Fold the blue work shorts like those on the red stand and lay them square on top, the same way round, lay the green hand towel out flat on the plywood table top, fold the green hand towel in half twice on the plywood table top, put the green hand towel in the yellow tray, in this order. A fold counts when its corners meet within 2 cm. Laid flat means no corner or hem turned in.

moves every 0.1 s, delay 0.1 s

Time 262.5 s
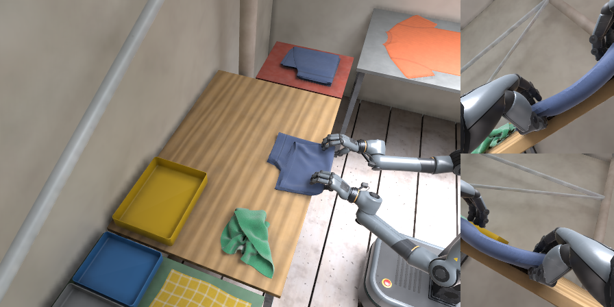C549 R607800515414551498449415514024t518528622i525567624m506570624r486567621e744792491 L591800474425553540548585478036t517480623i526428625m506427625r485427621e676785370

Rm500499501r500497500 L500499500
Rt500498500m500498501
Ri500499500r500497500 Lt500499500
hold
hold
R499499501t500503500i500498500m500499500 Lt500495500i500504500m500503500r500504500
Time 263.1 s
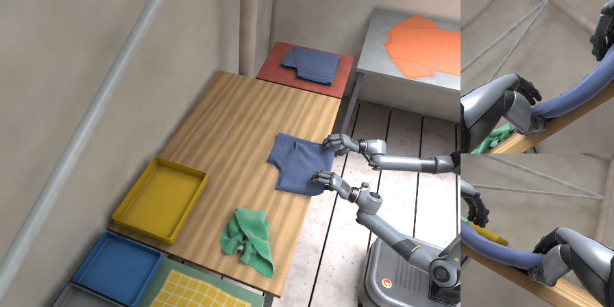C549 R607800515414551498449415514025t517526623i525567624m506568625r486563621e745792491 L591800474425553540548585478038t517481624i526427625m506427625r485427621e677785370

Rt501515497i499492498m500495499 L499499501t500494500i499505500m500505500r500505500
Rt503528490i499485495m500491497 Lt500494500i499505500m500505500r500505500
R500499500t504535484i498480492m500488495r500498500 L499499500t500495500i499506500m500505500r500505500
R499499500t503527487i499484494m500490497r500497500 L499499500t500495500i499506500m500505500r500505500
Ri499484494 L499499500t500495500i499506500m500505500r500505500
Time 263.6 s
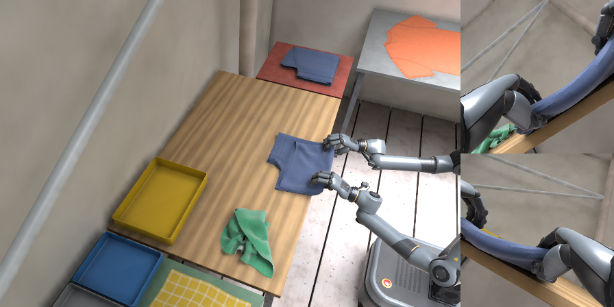C549 R607799515414551498449415514004t518540620i525559622m506562623r486561621e744792491 L590799474425553540548585478024t517474624i525435625m506433625r486434621e676785370

R500499501t504526487i499483494m500491497r500497500 L498499501t500495500i499506500m500505500r500505500
R500499501t504527486i498481493m500490496r500496500 Lt500495500i499506500m500505500r500505500
R499499500m500489496 L499499501t500495500i499506500m500505500r500506500
R499499500t504528485i498480492r500497500 L499499500t500494500i499507500m500505500r500506500
Rt504529485m500489496r500497500 L499499500t500494500i499507500m500505500r501506500
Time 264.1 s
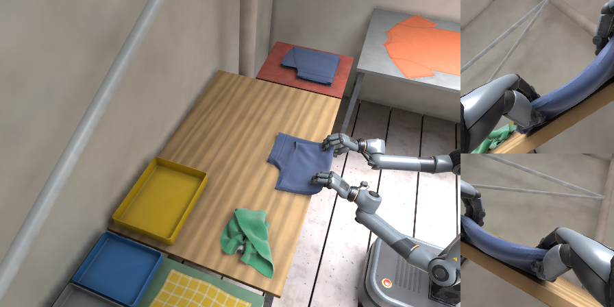C549 R606799515414551498449415514003t518540621i525559624m506560624r487557621e744792491 L590799474425553540548585478009t517468624i524443625m506441625r486442621e676785370

Ri498479492 Lt500493500i499508499m500506500r501506500
Rt504530484i498479491m500489495r500497499 Lt500497499i499508498m500506499r501506500
Rt504531484m500488495 Li500505499m500507499r501506499
Ri498479490r500497499 Lm500507499
Lt500492498i500503499m500504499
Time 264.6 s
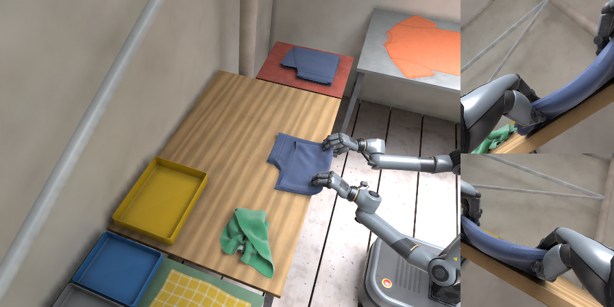C549 R606799515414551498449415514003t518539621i525558624m506559624r487556621e744792491 L590799474425553540548585478006t516470625i524448625m506447626r487450621e676785370

Rt504532483i498478490m500488495 Lt502477494i499510496m500504497r500502500
Lt504463486i498519492m500508495
Lt506454477i498525487m500512492
Rr500497500 Lt506455477
Lm500513493
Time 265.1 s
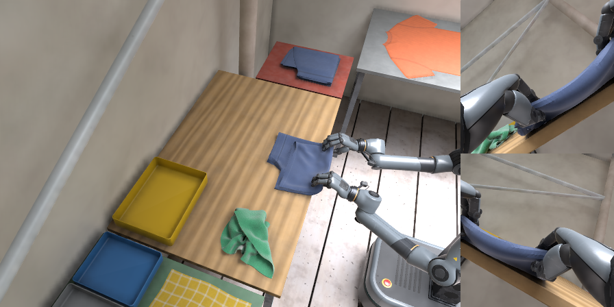C549 R606799515414551498449415514003t518539622i525558624m506559625r487555621e744792491 L590799474425553540548585478002t516467625i524449625m506448625r487451622e676785370

Rm500488494
hold
R500497500 L500497500
R500491500e501491504 L500491500e502492501
R500483500e501482504 L500483500e501483501
R501476500e500478502 L500476500r501508496e501478500
R501474500e501479502 L500474500e501479500
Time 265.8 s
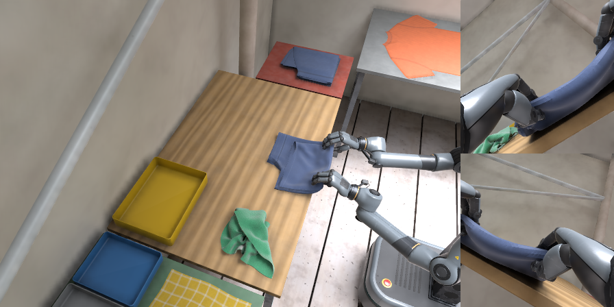C549 R606795515414551498449415515003t518539622i525558624m506559625r487554622e744789492 L589795474425553540548585478002t516467624i524449625m506447626r487450622e676782371

R500475500e500479502 L500475500e501480500
R500479500e500479501 L500478500e500479500
R500480500e500479500 L501480500e500479500
R501479500e500479500 L501479500e500479500
R501479500e500479499 L500479499e500479500
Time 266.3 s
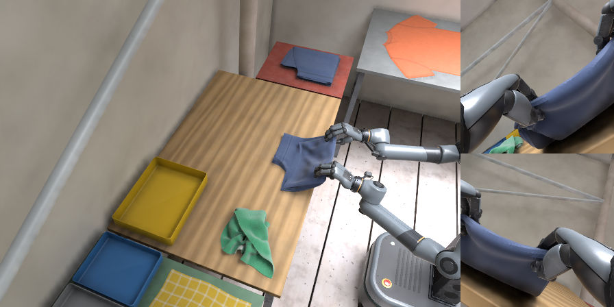C549 R606782515414551498449415514003t518539622i525558624m506559625r487554622e744777493 L589782474425553540548585478002t516467624i524448625m506448626r487453621e677770371

R501481500i498477490e499479499 L500481499e500479500
R500486500e499479498 L500486500e499479500
R500493500e499488499 L501493500e498487500
Rt505533482m500487494e499497500
L500500500
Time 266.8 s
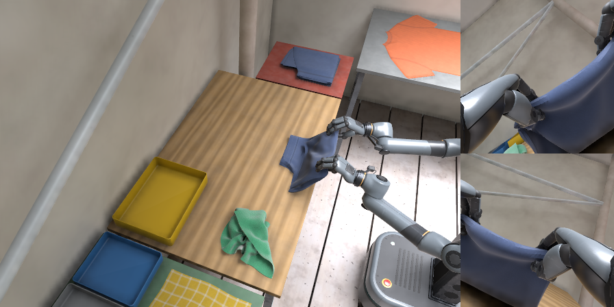C549 R606774515414551498449415514003t518539622i524558625m506559625r487554622e744767492 L590774474425553540548585478002t516467624i524448625m506448626r487453621e676760371

hold
hold
Rr500498499
R500498500t504534482 L500498500
R499495500500499499500 L499495500499500499500
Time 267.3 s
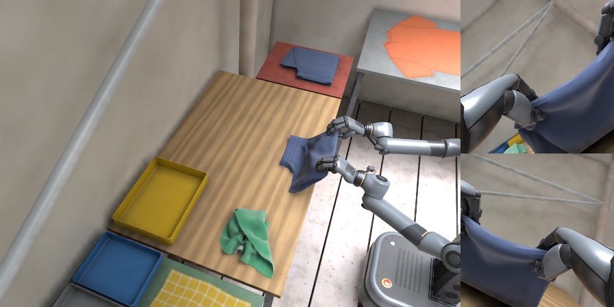C549 R606774515414551498449415515003t518539622i524558625m506558625r487553622e744767492 L590774474425553540548585478002t516467624i524448625m506448625r487453621e676760371

R498491501499500497500 L498491501499500497500
R496485502499500495500i498476489 L496487502498499495500
R494480503498500494500 L495482503497499494500
R494477504498500493500 L494478503497500493500
R494475503497500492500r500498499 L494475503497500492500
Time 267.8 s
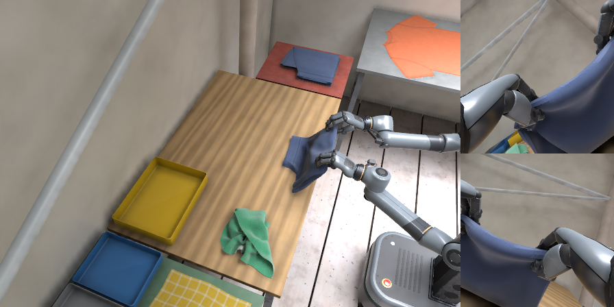C549 R604767516419558496442420517003t518539622i524558625m506558625r487553622e743767498 L587767475429560537555580475002t516467624i524449625m506448625r487453621e679762374

R495475502497500493500e493494533 L494474502497500493500
R496474501496500494500 L494475502497500493500
R496474501496500494500 L494475501497500494500
R496474501496501495500 L494475501497500494500
R497475500496501496500 L494475501498500494500
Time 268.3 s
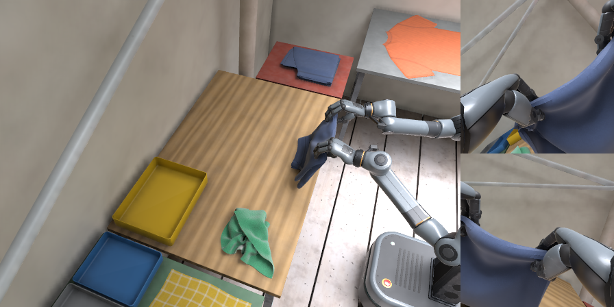C549 R602754517426567492433429522003t518539622i524558625m506558625r487553621e739764514 L585754476438570534564571471002t516467624i524449625m506448625r487453621e673761377

R497475499495500495500 L495475501498501495500e477489500
R497476499495500495500 L495475500497501494500
R497476498495501495500 L496476498497501494500
R500479493495503496500 L497478494498503495500
R503483487495505497500 L498482489498506496500
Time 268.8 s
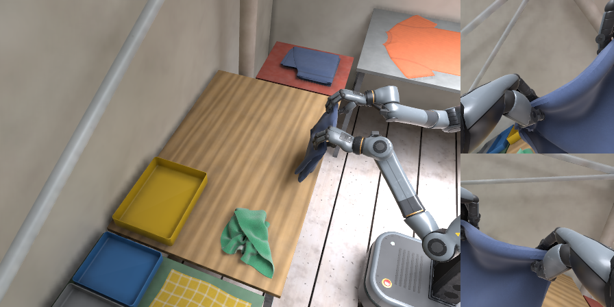C549 R600742517432572487428438530003t517539622i524558625m506558625r487553621e732760522 L582742476447578532571562466002t516467624i524449625m506448625r487454621e662756378

R506486482496506498500 L498485485498507496500
R507488479497506498500m500487494 L499487483499506497500
R508491478497506498500e496505483 L499490483499505498500
R509492478497505499500e497502491 L499493483499505498500
R508494479497505499500r500498500e498500498 L499494483499505498500
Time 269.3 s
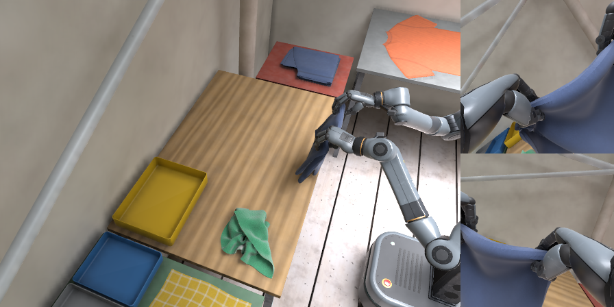C549 R604736506434574489429443542003t517538622i524557625m506558625r487553621e728762513 L582735468455582535570557457002t515467624i524449625m506448625r488454620e657750369

R508495478497505499500e496499501 L499495483499505498500
R508496477497504499500e495499501 L499496481499505498500
R508498477497504498500e495500495 L500497481499505498500r500504498
R509499477498504499500t506535481e495499496 L501498481499505498500
R509498476499504500500e494498501 L501499481499504499500
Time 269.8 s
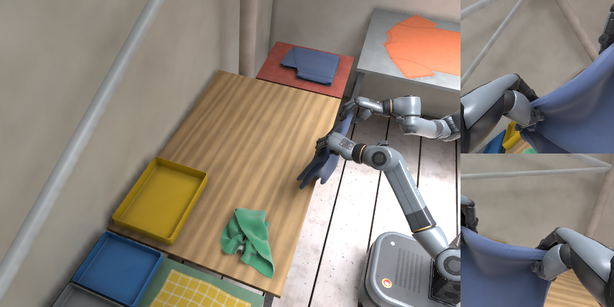C549 R608734494434575491432447551003t517538622i524557625m506558625r487552622e726762512 L581734458462585538568553449002t515468624i524450625m506448625r488454620e657743358

R508499476500504500500e492497504 L500499481500504500500
R507500477500504500500e490496503 L500501482500504500500e508486477
R507501477499504500500e491498498 L501501482499504500500
R507500476499503500500e490497496 L501500481499504500500t508455477
R507499476499503499500e487495499 L501499481500504499500
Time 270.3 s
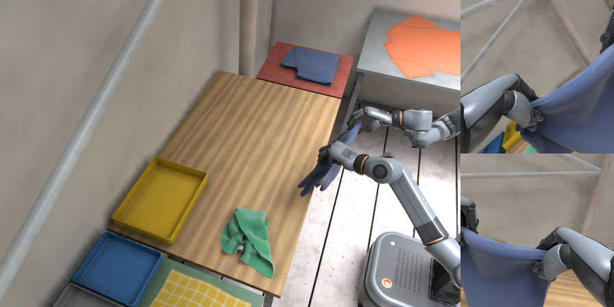C549 R612734481433574495437447557003t517539622i524557625m506558625r487552622e722761512 L582734448465585539564552443002t515468624i524450625m506448625r488454620e661736346

R507499476499504499500e484494501 L502500481500504499500
R506501477499504500500e483493500 L501501482499504500500
R507501477499503500500e482493499 L501501481499504500500
R508500477500503499500e482493496 L503500481500504500500
R508499476500504499500e485495489 L504499481500504500500
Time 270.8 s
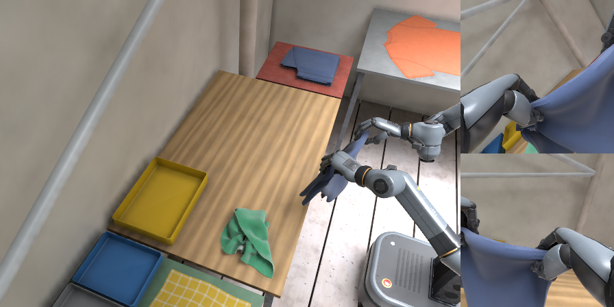C549 R616734468433575499441448562003t516539622i524557625m506558625r487552622e714758512 L582734438469586541560551438002t514468624i524450625m506448626r487454620e666727335

R508498475499504500500e489498482 L504499480499505500500
R507500476499503500500e491500480 L503499480499505499500
R507500476499503500500e492500479 L503499481500504499500
R507500476499504500500 L503499481500504500500
R507500476499504500500 L504500481499504500500
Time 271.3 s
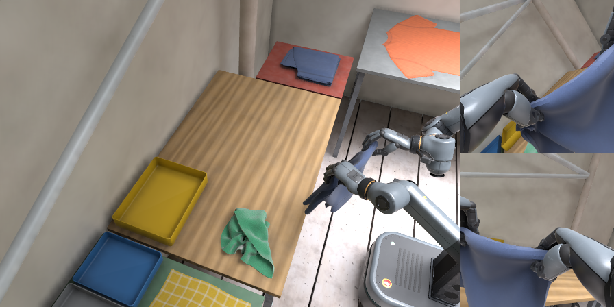C549 R619734455433575503445449566003t516539622i524557625m506558625r487552622e708757503 L584734427473586544555551434002t514468624i524450625m506448626r487454620e671713327

R507500476500503500500e488494484 L504500481499504499500
R506500478500503500500e483490490 L504500482499503499500
R505500481499503499500e483489492 L503500484500503500500
R504500485499502499500e487490493 L503500488500503500500
R503499489e491493495 L502499492
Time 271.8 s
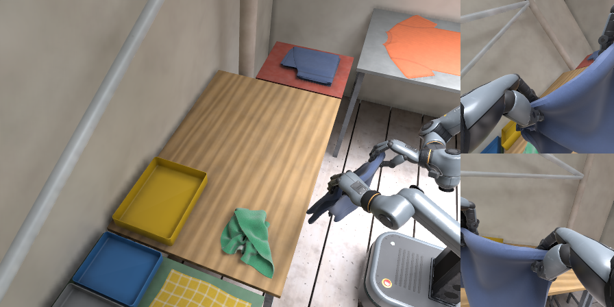C549 R622735444434575507450450570002t516539622i524557625m506558625r487552622e701753495 L586734417476586545551551430002t514468624i524450625m506448626r487454620e677708323

R502499495e495496498 L502499496
R501500499500500500500 L501500499499501499500
hold
L500500500500500500500
R501499500
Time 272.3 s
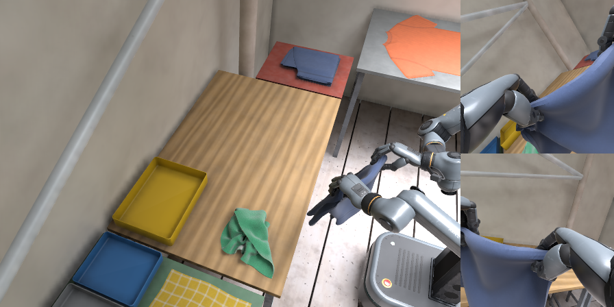C549 R622735442434575507450450570002t516539622i524557625m506558625r487552622e698751494 L586734416477587545550550429002t514468624i524450625m506448626r487454620e679709323

L501499500
hold
hold
hold
hold
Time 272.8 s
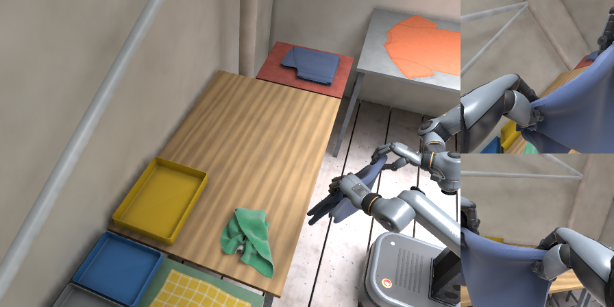C549 R623735442434575507450450570002t516539622i524557625m506558625r487552622e698751494 L586734416477586545550550429002t514468624i524450625m506448626r487454620e679709323

hold
hold
hold
hold
hold
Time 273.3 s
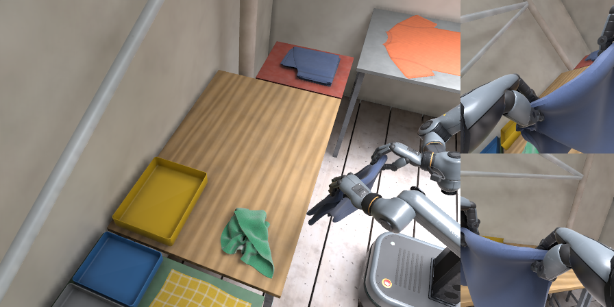C549 R623735442434575507450450570002t516539622i524557625m506558625r487552622e698751494 L586734416477586545550550429002t514468624i524450625m506448626r487454620e679709323

hold
hold
hold
hold
hold
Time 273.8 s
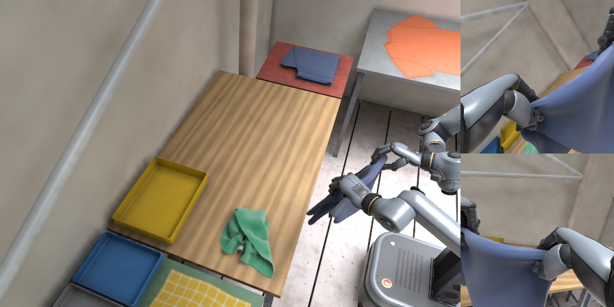C549 R623735442434575507450450570002t516539622i524557625m506558625r487552622e698751494 L586734416477586545550550429002t514468624i524450625m506448626r487454620e679709323

hold
hold
hold
hold
hold
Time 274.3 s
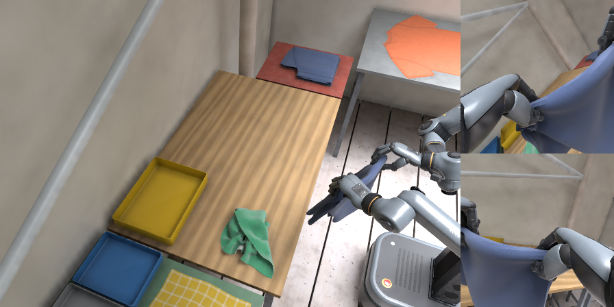C549 R623735442434575507450450570002t516539622i524557625m506558625r487552622e698751494 L586734416477586545550550429002t514468624i524450625m506448626r487454620e679709323

hold
hold
hold
hold
hold
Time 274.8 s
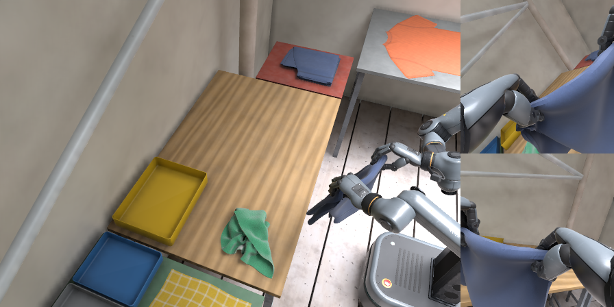C549 R623735442434575507450450570002t516539622i524557625m506558625r487552622e698751494 L586734416477586545550550429002t514468624i524450625m506448626r488454620e679709323

hold
hold
hold
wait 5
B502500496
B507500487
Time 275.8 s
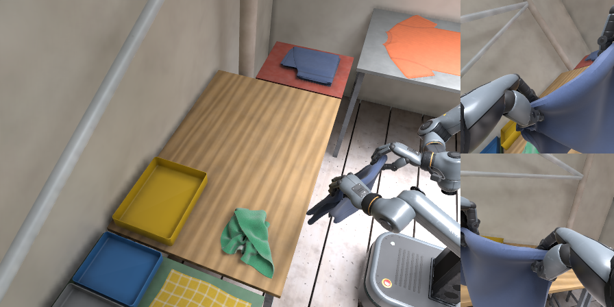C549 R623735442434575507450450570002t516539622i524557625m506558625r487552622e698751494 L586734416477586545550550429002t514468624i524450625m506448626r488454620e679709323

B513500475
R498500503 L498501503 B518499463
B523499453
L499500503 B528498444
R500500502 L500499502 B533498438
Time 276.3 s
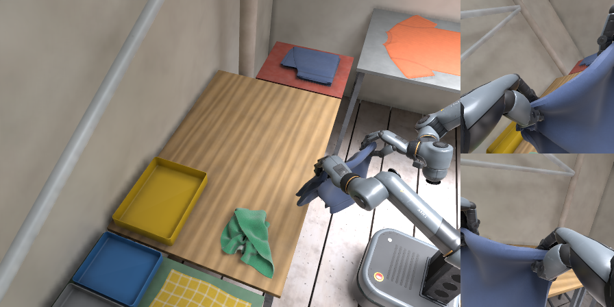C549 R616734460436575515459449576002t516539622i524557625m506558625r487552622e698751502 L577734439483586547541550424002t514468624i524450625m506448626r488454620e661709333

L500499502 B536498432
B538498428
R501500502500501500500 L500500502500501500500 B540497422
B541497420
B542497421
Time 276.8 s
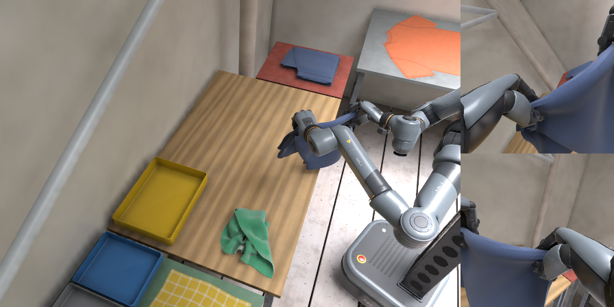C549 R610735503442575532482449584002t515539622i524557625m506558625r487552622e700751520 L567734493497586551518550415002t514468624i524450625m506448626r488454620e620710367

B541497423
B539497424
B537497429
B534498437
Lm500514492 B530498445
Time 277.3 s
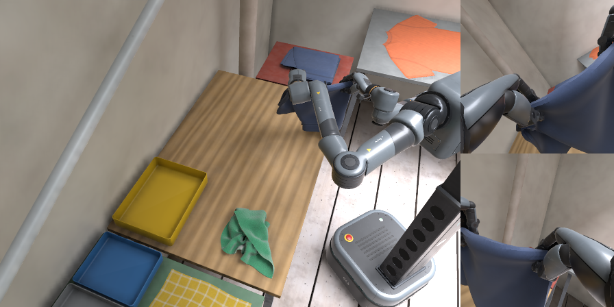C549 R617735548454575547506450586002t515539622i524557625m506558625r487552622e708751539 L572734551511586549493550414002t514468624i524450625m506448626r488454620e587710416

R501499498 L501498498 B525498452
L501498497 B521499460
B515499472
R500498497 L500499497 B509499483
Rt508535482 L499498496 B505499492
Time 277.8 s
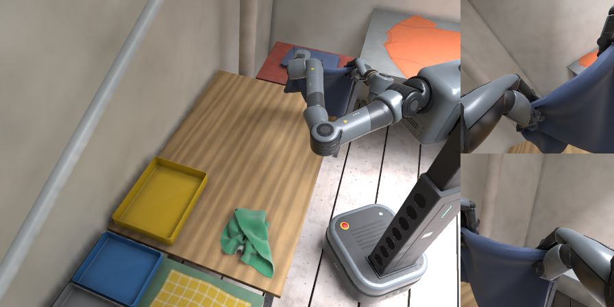C549 R625735571461575553519450584002t514539622i524557625m506559625r487552622e715751549 L582734581518586547480550416002t514468624i524450625m506448625r488454620e575710448

L499498496 B508499496
R500499498 L500499498500499500500 B517499493
Ri498476489m500485493r500498499 B530499488
Rt508535481 B543499484
B552499481
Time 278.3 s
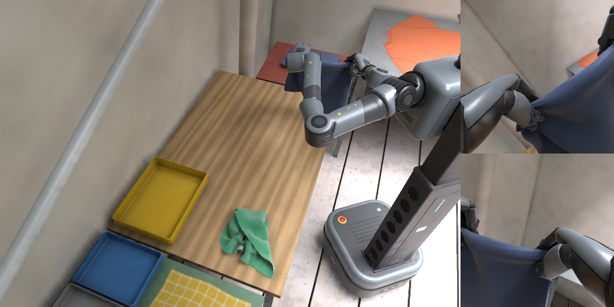C549 R626734581463575556522449583002t514539622i524557625m506559626r487551621e714751556 L583733592519586547478550416002t514468624i524450625m506448625r488454620e572710460

B559498479
B562498477
L502499500 B563498477
B561499478
L501499500 B557499479
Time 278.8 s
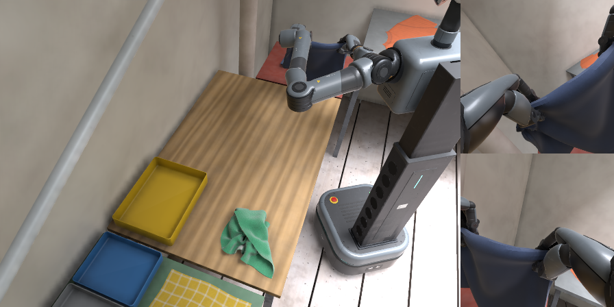C549 R627735620469575558530449581002t514539622i524557625m506559626r487551621e713751584 L585734635524586544471550419002t514468624i524450625m506448625r488454620e562709501

B549499481
L500498497 B539499484
B527500491
R501497495501499501500 L501497495 B514500498
hold
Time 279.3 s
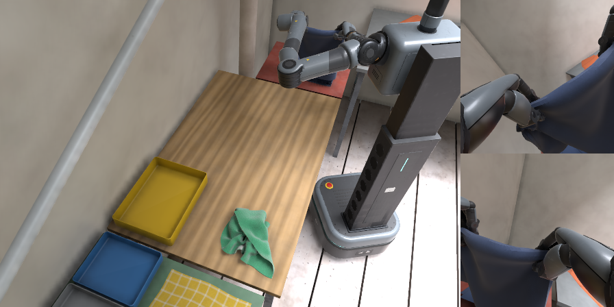C549 R629735645472575560534450580002t514539622i524557625m506559626r487551621e713751606 L588735663526587543466549420002t515468624i524450625m506448625r488454620e557709534

hold
hold
R501500501
hold
hold
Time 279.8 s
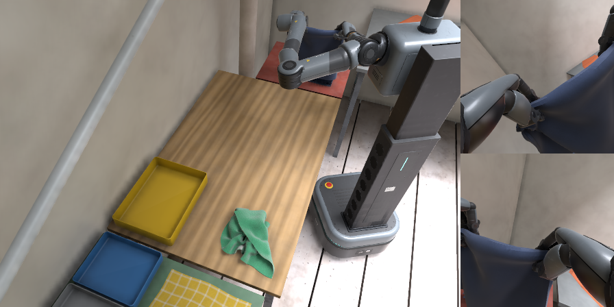C549 R629735644471575560534449579002t514539622i524557625m506559626r487551621e713751608 L588734662526586543466550420002t515468624i524450625m506448625r488454620e557710534

hold
hold
hold
hold
hold
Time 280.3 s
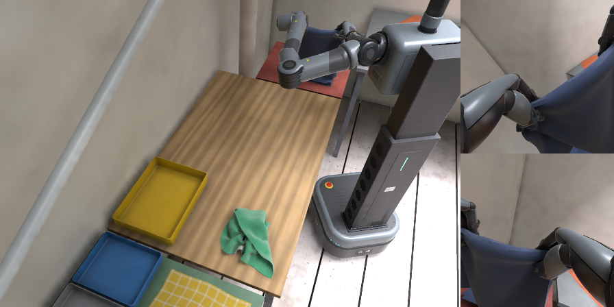C549 R629735644471575560534449579002t514539622i524557625m506559626r487551621e714751607 L588734662526586543466550420002t515468624i524450625m506448625r488454620e557710534

hold
hold
hold
hold
hold
